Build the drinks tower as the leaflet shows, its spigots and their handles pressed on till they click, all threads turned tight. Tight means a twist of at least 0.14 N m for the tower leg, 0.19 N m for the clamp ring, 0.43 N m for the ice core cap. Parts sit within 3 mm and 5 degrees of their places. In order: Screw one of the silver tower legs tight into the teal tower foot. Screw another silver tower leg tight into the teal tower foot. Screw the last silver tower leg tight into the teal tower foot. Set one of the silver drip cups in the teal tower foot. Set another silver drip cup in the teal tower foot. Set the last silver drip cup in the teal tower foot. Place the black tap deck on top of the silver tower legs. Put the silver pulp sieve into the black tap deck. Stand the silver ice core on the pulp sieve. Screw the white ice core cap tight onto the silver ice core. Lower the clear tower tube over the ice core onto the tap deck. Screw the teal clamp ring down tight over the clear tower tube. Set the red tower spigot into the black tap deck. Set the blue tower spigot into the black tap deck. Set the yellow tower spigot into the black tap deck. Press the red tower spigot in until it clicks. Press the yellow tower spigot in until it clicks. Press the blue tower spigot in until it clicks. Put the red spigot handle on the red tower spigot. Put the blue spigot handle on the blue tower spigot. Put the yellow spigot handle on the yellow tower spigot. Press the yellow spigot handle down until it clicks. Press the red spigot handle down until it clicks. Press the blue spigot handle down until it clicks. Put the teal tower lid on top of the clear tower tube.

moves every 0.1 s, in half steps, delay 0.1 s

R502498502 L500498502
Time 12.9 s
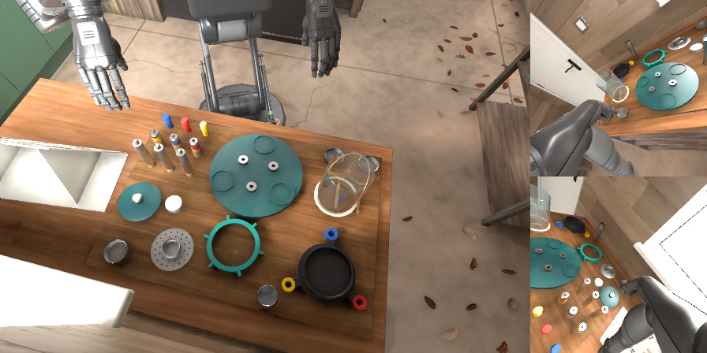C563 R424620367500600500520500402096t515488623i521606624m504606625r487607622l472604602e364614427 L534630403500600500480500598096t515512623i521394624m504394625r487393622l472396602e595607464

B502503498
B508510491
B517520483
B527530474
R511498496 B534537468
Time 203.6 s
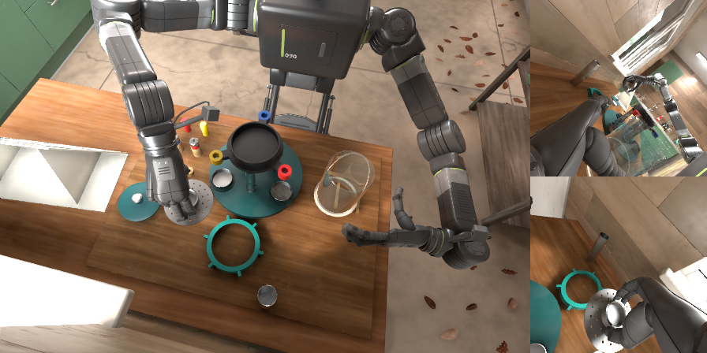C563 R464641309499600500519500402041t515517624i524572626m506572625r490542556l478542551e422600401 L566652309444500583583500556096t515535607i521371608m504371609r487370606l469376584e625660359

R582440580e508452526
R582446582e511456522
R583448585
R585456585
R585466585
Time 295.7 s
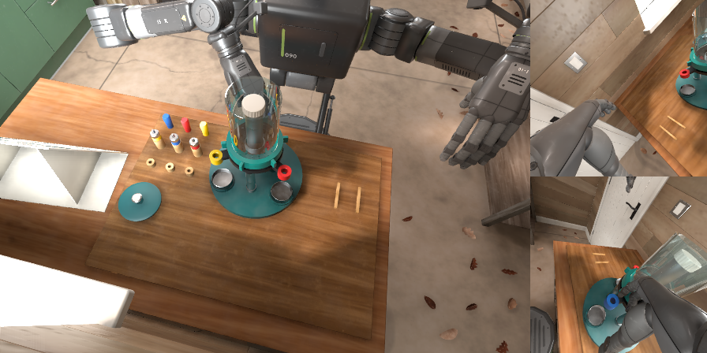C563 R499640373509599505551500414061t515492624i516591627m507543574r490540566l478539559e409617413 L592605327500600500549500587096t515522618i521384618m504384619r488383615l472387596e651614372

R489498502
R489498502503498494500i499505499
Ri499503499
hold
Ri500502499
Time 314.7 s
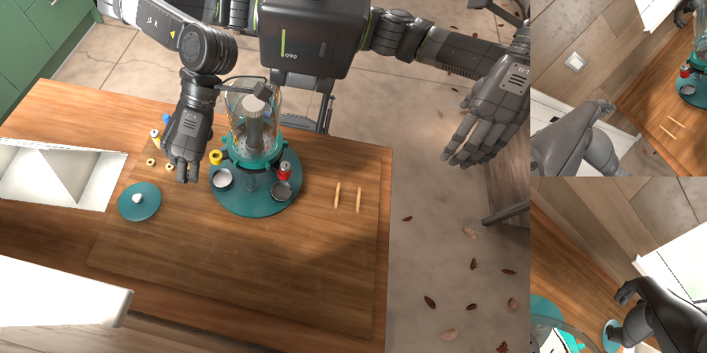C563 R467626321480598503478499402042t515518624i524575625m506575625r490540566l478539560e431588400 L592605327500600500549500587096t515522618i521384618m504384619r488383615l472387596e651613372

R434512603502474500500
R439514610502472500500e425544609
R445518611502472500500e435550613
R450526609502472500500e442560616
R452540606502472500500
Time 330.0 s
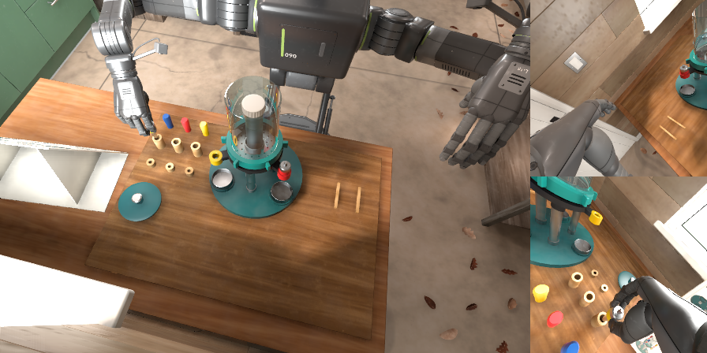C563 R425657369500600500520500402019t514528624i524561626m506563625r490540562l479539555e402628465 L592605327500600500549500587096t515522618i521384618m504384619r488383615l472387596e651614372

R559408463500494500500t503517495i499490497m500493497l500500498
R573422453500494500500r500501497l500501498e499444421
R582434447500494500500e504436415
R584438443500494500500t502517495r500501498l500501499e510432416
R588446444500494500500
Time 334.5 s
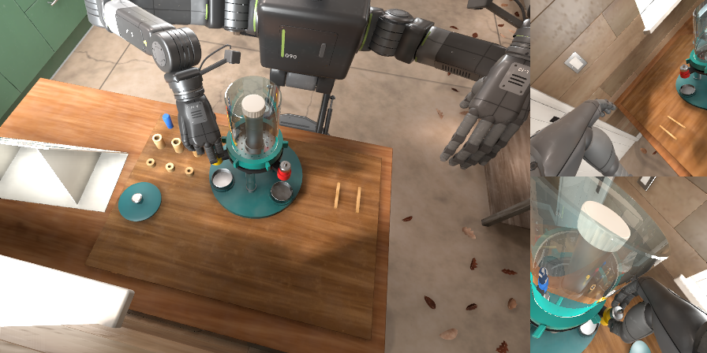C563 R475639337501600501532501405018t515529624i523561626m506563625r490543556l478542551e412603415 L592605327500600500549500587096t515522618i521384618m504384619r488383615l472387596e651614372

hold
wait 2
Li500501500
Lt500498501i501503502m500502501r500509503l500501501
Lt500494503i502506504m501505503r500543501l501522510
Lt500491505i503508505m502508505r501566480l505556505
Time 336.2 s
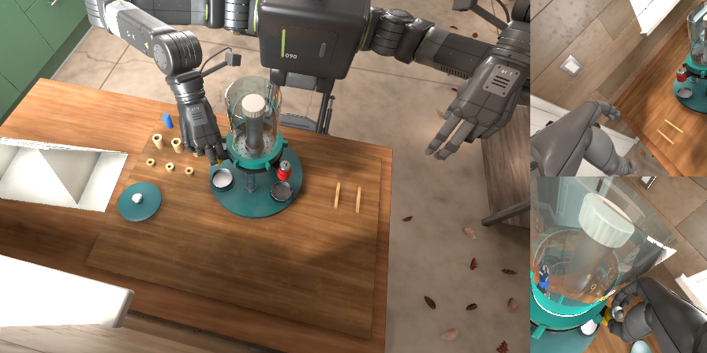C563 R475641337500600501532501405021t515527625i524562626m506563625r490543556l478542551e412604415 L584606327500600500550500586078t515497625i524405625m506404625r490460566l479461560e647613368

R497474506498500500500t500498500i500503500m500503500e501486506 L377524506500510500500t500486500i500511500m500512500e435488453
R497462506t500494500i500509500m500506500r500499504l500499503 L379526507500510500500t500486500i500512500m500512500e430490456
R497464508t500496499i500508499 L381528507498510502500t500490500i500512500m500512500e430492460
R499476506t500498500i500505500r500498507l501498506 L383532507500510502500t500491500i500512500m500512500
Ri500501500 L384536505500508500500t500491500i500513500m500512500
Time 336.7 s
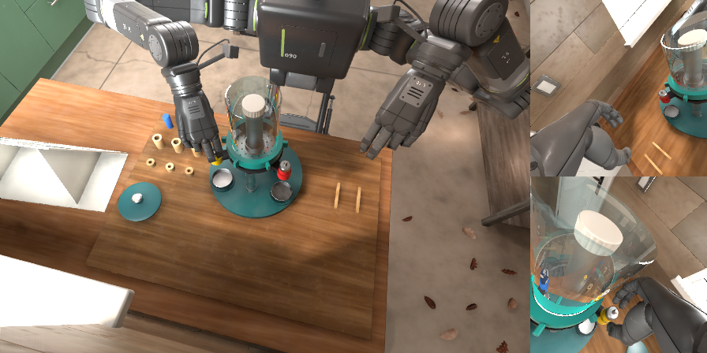C563 R474636337500600500532500405031t515523625i524569626m506569625r490542558l478541552e412601416 L558612327500600500557499582044t515480625i524422626m506421625r490460566l479461560e631611357

Ri500499500m500501500r500501503l500500503 L384538503500508500500t500490500i500512500m500512500
Rr500500502l500500502 L386542504500510502500t500497499i500503499m500502499
Rr500500502 L392548505500510502500t501488496i499506498m500506498r500500498l500500498
R502496502498500502500r500499502 L402554506500508502500t500497500i500502500m500504500r500500499l500501500
Rl501500501 L424558506498508502500t500494498i500504499m500504499l500500499
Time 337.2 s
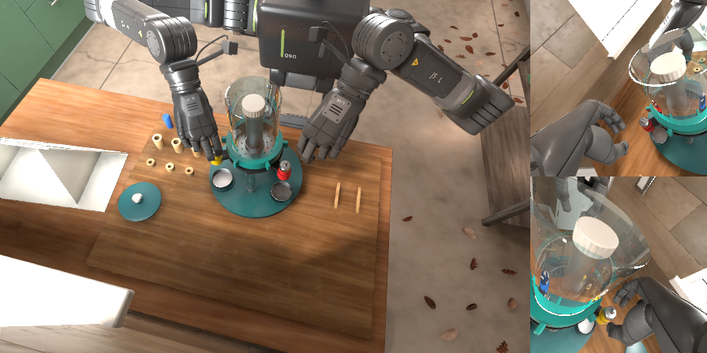C563 R474635337501600500532500405034t515522625i524571625m506571625r490541565l478539558e412601416 L526623327500600501564499577016t515468623i523437625m506436624r490460566l479461559e611612348

L457556503t501487496i499508498m499507498r500499498l500499498e477524492
L486540502t500502500i500499500m500500501r500500501l500500501
L502520502t500496499i500502500m500503499r500500499l501500500
L504504503500500500500t499509504i501496502m500497502r500500502l500501502
Lt500498500i500501500m500502499r500500499l501500500
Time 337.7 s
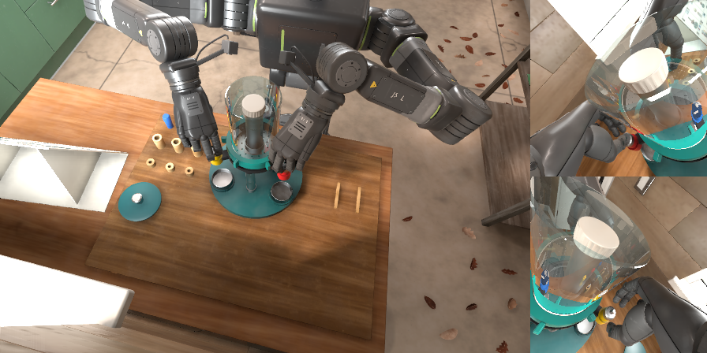C563 R474634337500600500532500405034t515522625i524571625m506571625r490540566l479539559e412601416 L516634327500600500567500575004t516461622i523442624m506442624r490460565l479461559e605617346

Lt499506502i500498501m500498501r500500501l500500501
hold
hold
R504498503 L506496501
R506498501 L506496499
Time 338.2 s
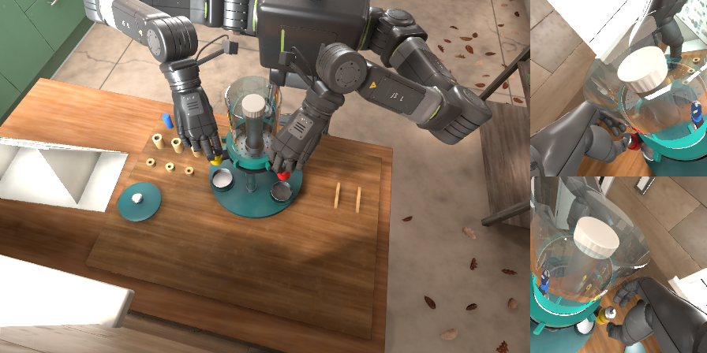C563 R474634337500600500532500405034t515522625i524571625m506571625r490540566l479539559e412601416 L516634327500600500567500575010t515466624i523440625m506440625r490460566l479461559e605617346

L506498499
L504498501
hold
hold
Rt500505500i500496500m500496500 Lt500496500i500504500m500504500
Rt500506500i500495500 L504500503t501494498i500503499m500502499
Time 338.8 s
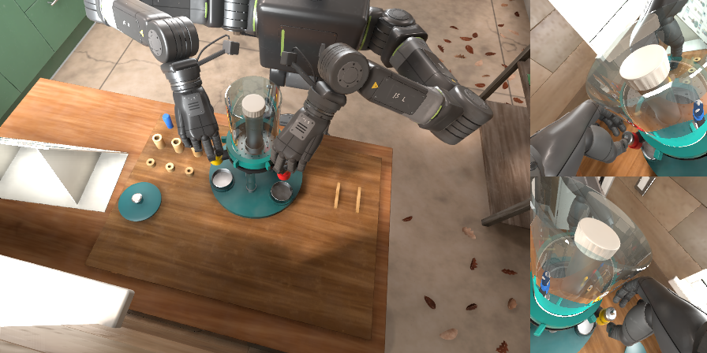C563 R474634337500600500532500405034t515522625i524571625m506571625r490540566l479539559e412601416 L516634327500600500567500575010t515466624i523440625m506440625r490460566l479461559e606617346

R504498501i500495500m500496500 L506502503t500499500i500501500m500500501
R504502501t500505500i500495500m500496500 L506506503t500497500i500502500m500501500
R504506501t500505500i500495500m500496500 L504508503t501488496i499506498m500506498r500500498l500500498
R502510502i500495500m500496500 L502510502t500501500i500501500m500501500r500500501l501500500
R502510502t500505500i500495500m500496500 L502510502t501495498i499504499m500503499r500500499l500500499
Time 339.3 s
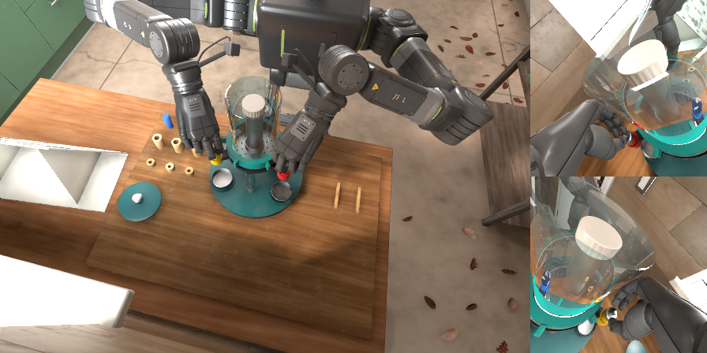C563 R475635337500600500532500405018t515531625i524563625m506564625r490540566l479539559e412601416 L517635327500600500567500575000t515459623i523444625m506446624r490460565l479461559e606618346

R502510502t500505500i500495500m500496500 L502514502t502488496i499508497m500504498r500500497l500500498
R502510500t500505500i500496500m500498500 L502514500t503481493i498510496m499508496r500500497l501500497
R502514502t500506498i499497499m500498499 L502518500t503483493r500500497
R502518502502500500500r500500499l500500499 L502522500t503488495i498507497m500502499r500500497l501499498
R502522502r500500498l500500498 L502526498t502491497i499506498m500499501l500500498
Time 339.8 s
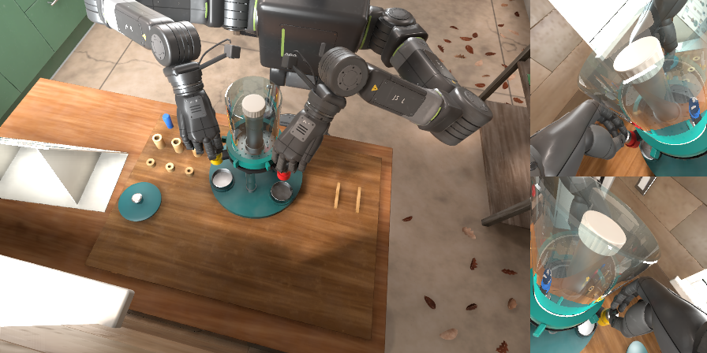C563 R475637337500600498532498405009t515536624i524558625m506561624r490540566l479539559e412602416 L517636328499600499567501575000t514457622i523445625m505451621r490460562l479461556e607619346

R500526502r500500497 L502530498t502493498i499505499m500498502r500500497l500500498
R500530502 L502534498m500498501l500500498
R500536500 L504540499t502494498i499504499r500499497l500499498
R500540500 L502544498t502497499i500501500m501497501
R499500496502500500500 L501502496502500498500t502498500m501496502l500499499
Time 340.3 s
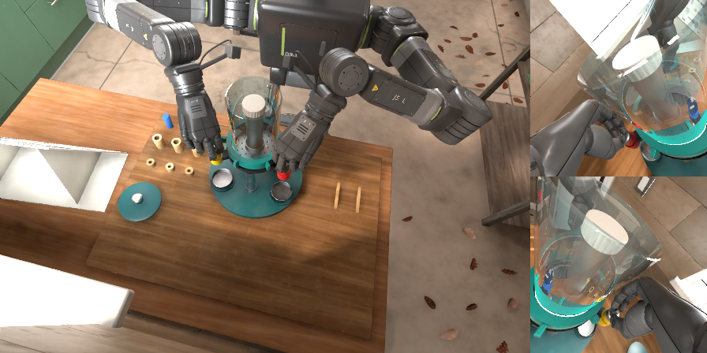C563 R475637337500600497532497405009t514536624i523558625m506562623r490540563l479539557e411603416 L517637328497600498566504575000t513459623i523446624m506449622r490459558l479460553e607620346

R499500496502500500500 L501502496503500496500r499498500l500499500
L500502498503500496500t502497499m500498501r499499501
R500502500t501506498i500498499l500500499 L502502500l500500501
Rt501507498i500498499m500499500r500501499
Rt501508498i500497499m500498500l500501499
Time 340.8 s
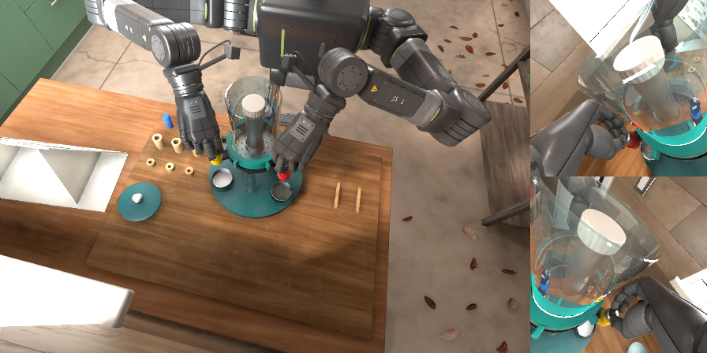C563 R475637337501600498532498405008t515536624i523558625m506560624r490541562l478539556e412603416 L516637327499600499567502575000t514461624i524447624m506446624r490458558l478459553e607620346

L504502501502500498500t502496499r500500501l501500501
R502498500t500504499i500499500m500499500r500500501l501500501 Lt501501500i500496501m500497501r500500502l500500502
R502496500t500499500i500503500m500501501r500500502l500500502 L504500501t501507501i501492501m500492501l501502505
R502494500t499496500i500504500m500502501 L502496500500500498500t501509501i501490501m500491501r501503504l500501504
R502490502i500504501r500500502l500500502 L504484501498504498500t500508501i500489501m500492501r501503504l500500503
R503486505502500500500t499497501 L507456505498514498500t500504500i500492501r500502503l500500502
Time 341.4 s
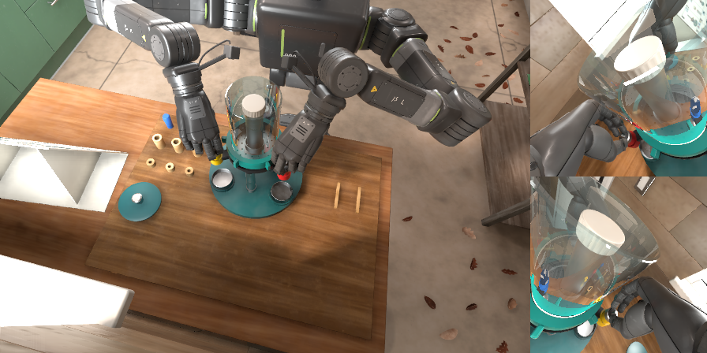C563 R475637337500600498532498405010t515535624i524559625m506560625r490541564l478540558e412603416 L517636327500600500567500575011t515467624i524441625m506439625r490459561l478461557e606619346

R503486509504500501500 L520436515496528497500i500498500r500500502
R503490507r500499501l501499501 L547440534494544497500r500499502l501501501
Rt500501500 L570466554493556495500i500501500r500499501
L581494574491562494500r500499501
R504498501 L564510594488568496500e566526517
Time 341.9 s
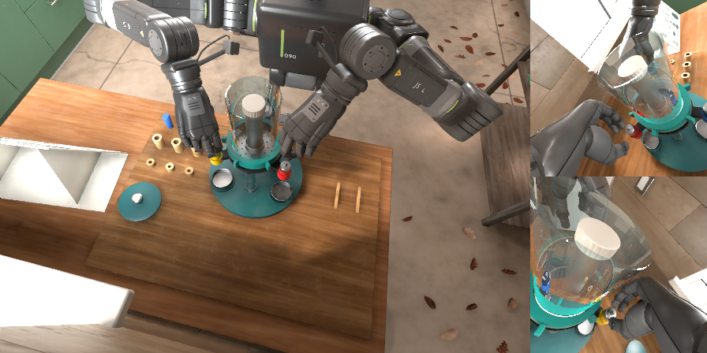C563 R475634337500600499532499405015t515532625i524562626m506561625r490540566l479539560e412602415 L524626333502600496584500555020t515470624i524435625m506435626r490460565l479461559e612616348

L524516613488572496500
L482512625488574496500
L447510627490576498500
L430506616490572500500
L419504596491562503500
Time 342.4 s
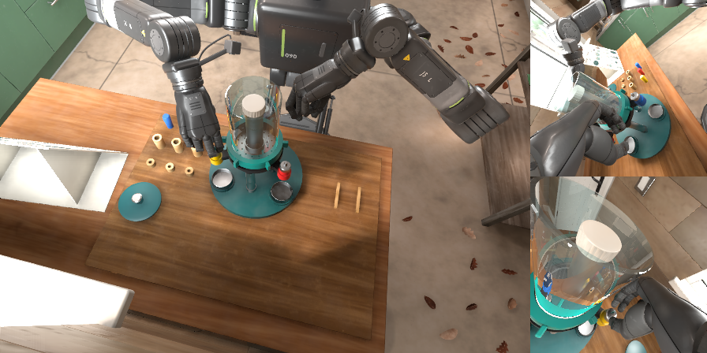C563 R475634337500600500532500405014t515532625i524562626m506561625r490540566l479539560e412601415 L527628358500599485600500499020t515470624i524435626m506435626r490460566l479461559e615620348

L419502562493544503500
L422504518498524502500
L437512488
L461526481
L484532489
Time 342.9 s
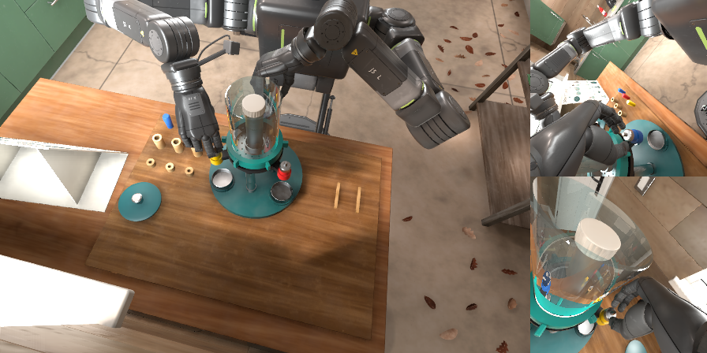C563 R475634337500600500532500405014t515532625i524562626m506561625r490540566l479539560e412601415 L507630369494598481594500466020t515470624i524435626m506435626r490460566l479461559e595620344

hold
L504506501
hold
hold
Rt500503500i500497500m500499500 Lt500498500i500502500m500502500
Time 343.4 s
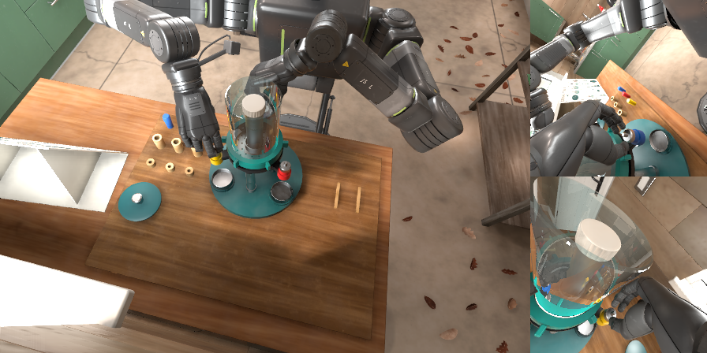C563 R475634337500600500532499405014t515532625i524562626m506561625r490540566l479539560e412601415 L505634368493598481594500467020t515470624i524435626m506435626r490460566l479461559e594623344

Rt500505500i500495500m500495500 Lt500495500i500506500m500506500
R502498502 L502500502t500495500
R502502502t501507498i499496499m500498499 L501502504t500495500i500506500m500506500
R502506502t500501500i500499500m500499500 L501506504t500498499i500502499m500502499
R502510502 L502510502t501490497i499506498m500505498r500500499l500500499
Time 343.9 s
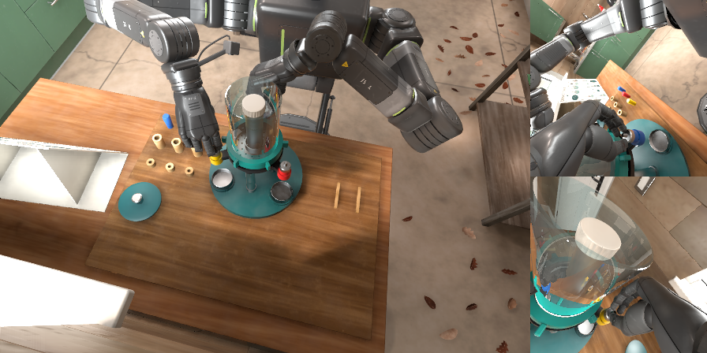C563 R475635337500600500532499405002t515539624i523556625m506557625r490540566l479539560e412602416 L505635368493598481594500467007t515465624i524442626m506442626r490460566l479461559e594623344

R502510502 L502510500t500499500i500501500m500501500r499500500l500500501
R502510502 L502510500t501492497i499505499m500505498r500500499l500500499
R502512502 L502514500t502483493i498508497m499508496r500500497l500500498
R502516500502500500500 L502518500t503476489i498511495m499511494l501500497
R502522500 L504522499t503478490m500508496r500500497
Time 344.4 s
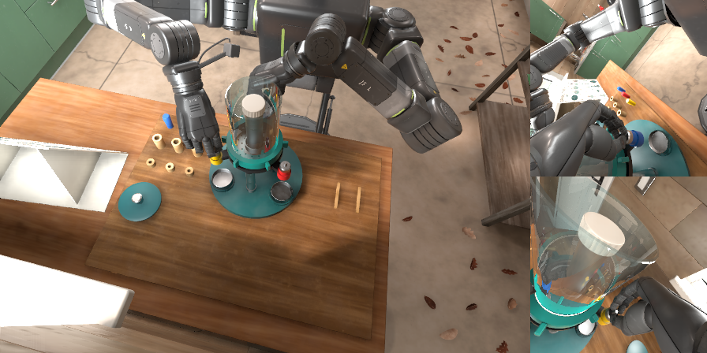C563 R475636338501600498532498405004t515537625i524556626m506557625r490540566l479539560e411602416 L505636368492598482594501467000t515460623i523446624m505449622r490460564l479461558e595625344

R502526502 L503526496i498511496r500500497l501499497
R501530504i501501500 L501530496t503482492i498508497m500502500
R499534504t501501499i501502500 L500532498t502484493i498506498m500500501r500500497l500500498
R498500498500500500500 L498500498500500500500t501486495i498504499m500499502r500500497l500500498
R498500498t501502499i501503501 L498500498500500498500t501489496i499502500m500496502l500500498
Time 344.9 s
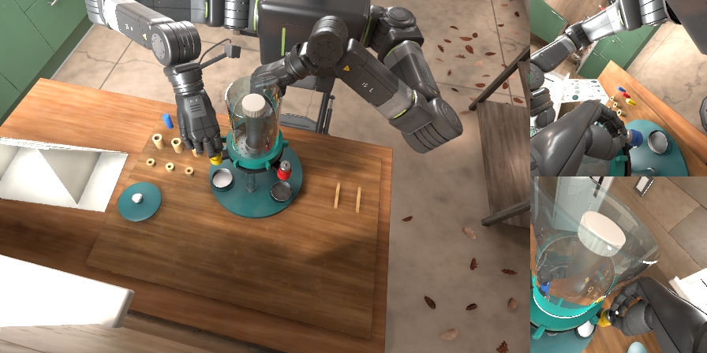C563 R475637337501600497532497405004t515536625i523554624m506555624r490540566l479539560e411603416 L505637368491598482594502467000t516458622i524449623m505455620r491460560l479460554e596626344

Lt501489496i498504499m500498501r500499498l500499498
Lt501489496m500499501
Ri501503501m501501501 Ll500499499
Rt500502500 Lt501489496r499499499l500499499
Ri500502501 L500498500500500500500t501490496
Rm500500501 Lt501491497i499504499r499499499l500499499
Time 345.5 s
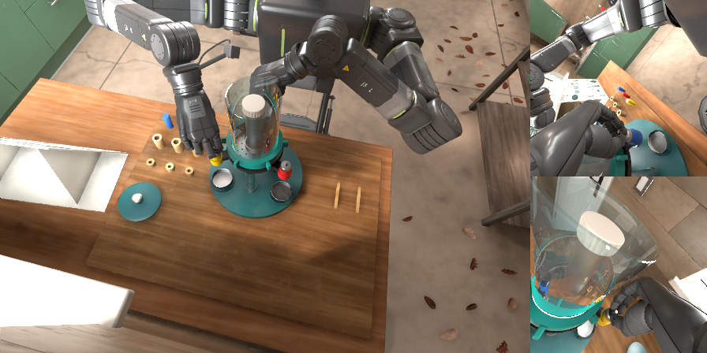C563 R475636337501600497532497405004t515537624i524556625m507556625r490540566l479539560e411603416 L505636368492598482594502467000t516457623i523448624m505453621r490459557l478459552e595626344

Ri500502501 Lr500498499
L500500502
Ri500499500 Li499505498
L502498502
hold
Rm499501500
L500498502t500493497
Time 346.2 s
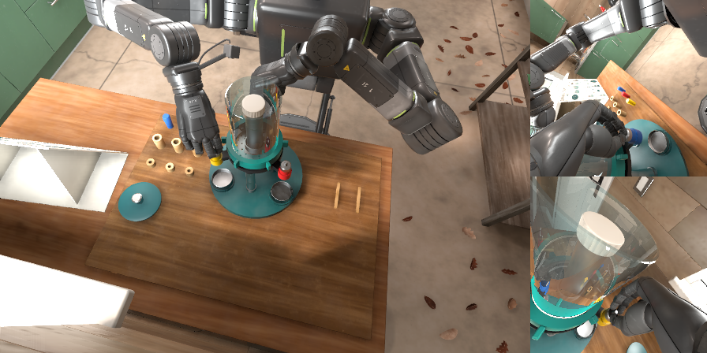C563 R475636337501600497532497405004t515537625i524556626m506556625r490540566l479539560e411603416 L505636368492598482594502467000t516456623i523449624m505452622r490457556l478458551e595625344

L502498502t500493496
Li499503499
Li499503499
Lt499497498i500501500m500499501
Rt500501499i500499499 Lt498502500i501498501m500497502r500500501l501501501
Rt500496499i499504499m501506501 L500500502t498504500i501497501m500496502r500501502
Rt500489499i500511499m501513501 L498504500498500498500t498509502i502492502m500491503r500500503l500500503
Rt500482499i499519499m501521500 L496506499t498514502i502488501m500486503r500503505l501502506
Rt500485500i500514500m500523500 Lt498515502i501487501m500485503r500501505l500501504
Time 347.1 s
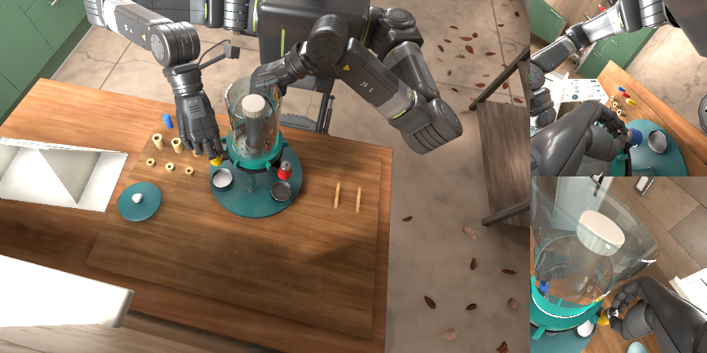C563 R475637337501600497532497405018t515531624i524564625m507563625r490540566l479539560e411603416 L505636368493598482594501467000t515461622i524446625m505448623r490458558l478459553e595625344

Rt500492501i500507501m500509500 Lt500510501i500486501m501488501
Rm500499500 Lt501504501i500488502m501495501r500500502l500500502
R502496500m500495500 L502500502i499494501m501499500r500500502
R504492503i500499500 L504494503t500499500i499501500m500501500r500500502
R503478505 L506482503t500499500r500500502l500500502
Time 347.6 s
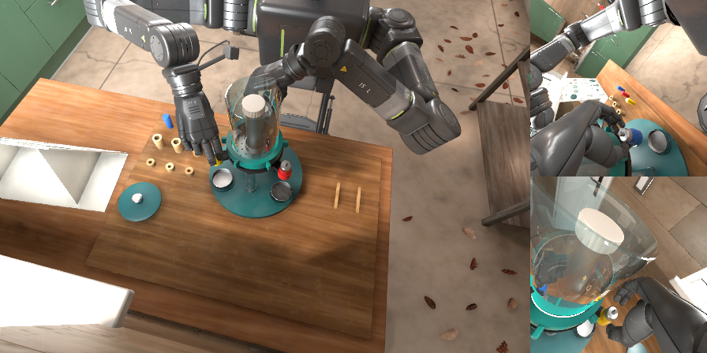C563 R474637337501600498532497405040t515520624i524574626m507575625r490540566l479539560e411603416 L505637368493598482594501467024t514473624i524432626m506434626r490459564l479460558e595625344

R501454506500498500500 L511466506i500503499r500500502
R491444517500494500500 L532458513500496500500i500502500
R477456539502492500500 L566462527500488498500t501499501m500501500l501501501
R465490563502492500500 L597472524504472499500i500501500
R454522580502490500500 L617476505506450499500t501499500
